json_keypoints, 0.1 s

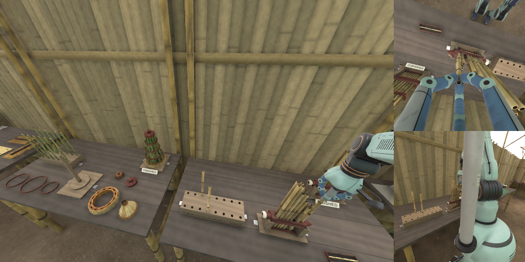R 435 -220 352, 1 0 -100, 26 97 1, 6, tips 0 -12 146, 9 5 146, -9 5 146. Base. Head 11 34. Camera 57 227 854, 82 16 -56, 19 -98 0
{"arm": {"points": [434.3, -220.2, 471.9, 431.8, -231.9, 351.8, 438.5, -207.2, 352.0], "thumb": [0.0, -11.5, 145.9], "index": [8.8, 4.9, 146.2], "middle": [-9.4, 5.3, 146.1]}, "base": [0.0, 0.0, 0.000], "head": [0.190, 0.590]}

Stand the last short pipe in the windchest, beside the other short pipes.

{"arm": {"points": [434.4, -220.2, 448.9, 431.2, -234.1, 328.8, 439.1, -205.0, 329.0], "thumb": [0.0, 6.8, 135.0], "index": [-13.5, -7.8, 130.2], "middle": [13.3, -8.8, 129.7]}}
